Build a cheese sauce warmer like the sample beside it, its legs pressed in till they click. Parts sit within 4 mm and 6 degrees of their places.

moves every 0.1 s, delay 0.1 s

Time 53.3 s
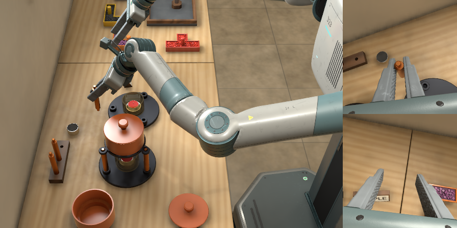C547 R449749570442582497495500600064e550726621 L442753504440579515524501597015e531707425

L521514522
L512513511
hold
L502502501501501500500
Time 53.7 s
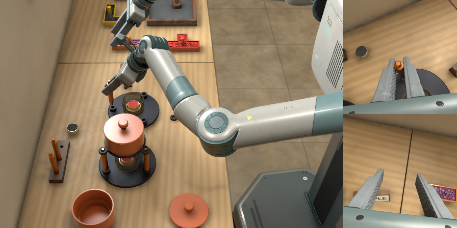C547 R449750570442582497495500600064e550726621 L449758512441579517529501596015e532711427

hold
L501498499
L502498499500500500500
L502499498
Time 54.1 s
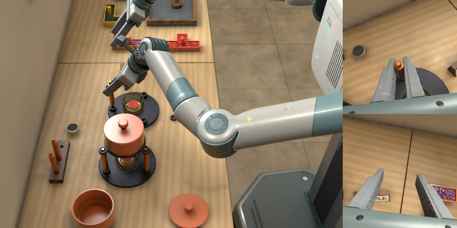C547 R449749570442582497495500600064e550726621 L449758512441579518530500596015e532711426

L501503498
L500507498
L500510498
L501511499
L501511499
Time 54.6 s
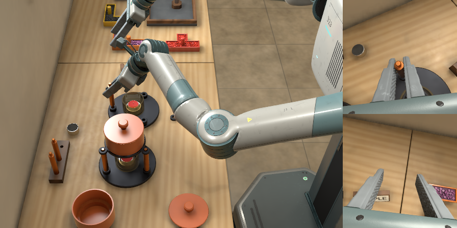C547 R449750570442582497495500600064e550726621 L449761512441579518529500596015e532712426

L502511499
L502510499
L502513499
hold
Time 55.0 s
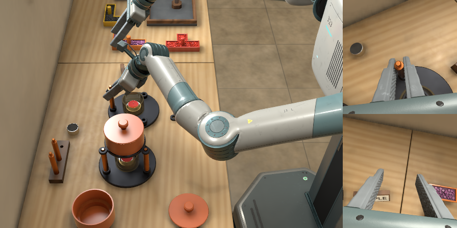C547 R450749570442581497495500600064e550725621 L449763512440578518529500596015e533714426

hold
hold
hold
hold
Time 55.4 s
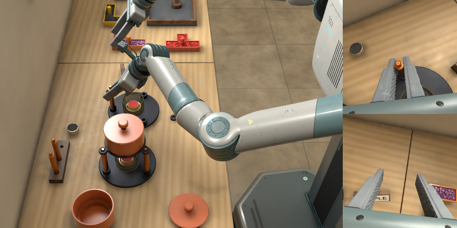C547 R450749570442581497495500600064e550726621 L449763512440578519530500596015e533714426

L501504499
L501497499500500500500
L501496499
hold
hold
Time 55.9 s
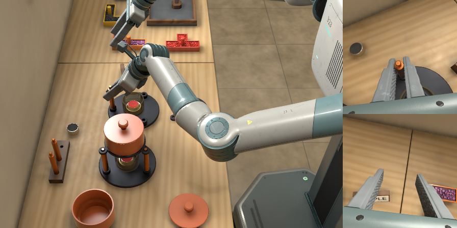C547 R449750570442582497495500600064e550726621 L449763512440578519530500596015e533714426

L502498499
hold
hold
hold
L502498499500500500515
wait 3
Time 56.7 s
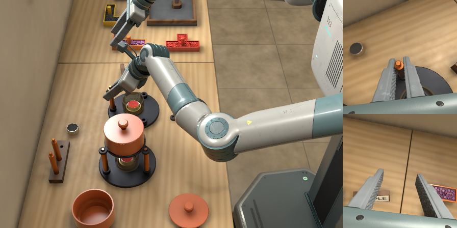C547 R449749570442582497495500600064e550726621 L449763512440578519529500596015e533714426

hold
hold
L502498499
L503492498
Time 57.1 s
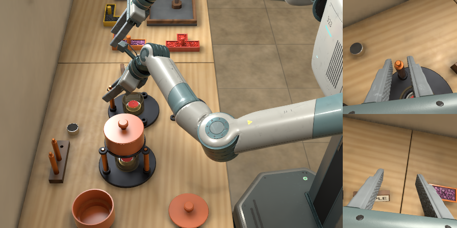C547 R449749570442582497495500600064e550726621 L449763512440578519529500596030e533714426

L506482498
L509468496
L513457495
L506455483500499500500
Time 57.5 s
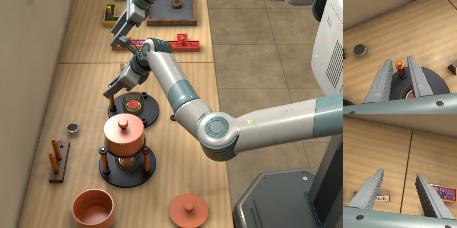C547 R449750570442582497495500600064e550726621 L450756511440578519529500596030e532711424

L495459468500498500500
L482470454500496499500
L474480446500495499500
L469488443500494499500
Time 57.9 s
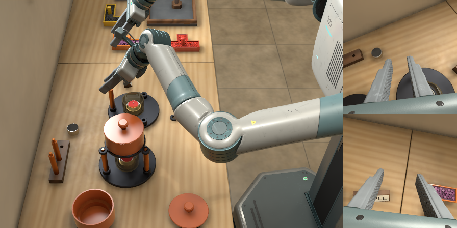C547 R449749570442582497495500600064e550726621 L447743498440578516526500597030e532703415

L467492442499494499504
L466495443499494499500
L466497443499494499500
L466499443500493499500
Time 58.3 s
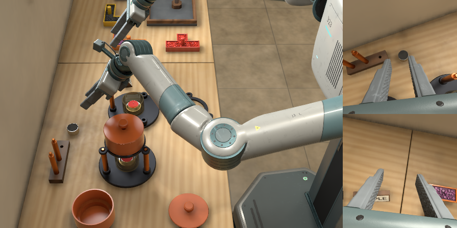C547 R449749570442582497495500600064e550726621 L434741479440579511519500598034e532700409

L466500443500493499500
L468504448500494500500
L471506455500496500500
L477510467500497500500
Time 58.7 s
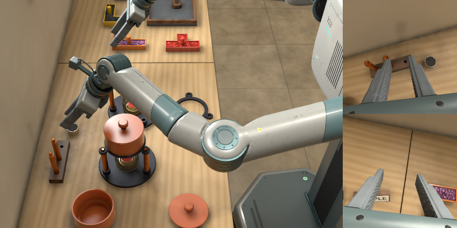C547 R449749570442582497495500600064e550726621 L423743461441580508512500599034e532699407

L484511479
L492509490
hold
L500500497
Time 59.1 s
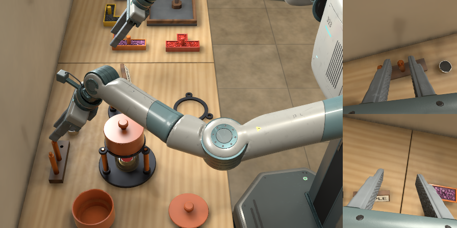C547 R449750570442582497495500600064e550726621 L418746456441580507511500599034e532699409

hold
hold
hold
L499507500
L497516501
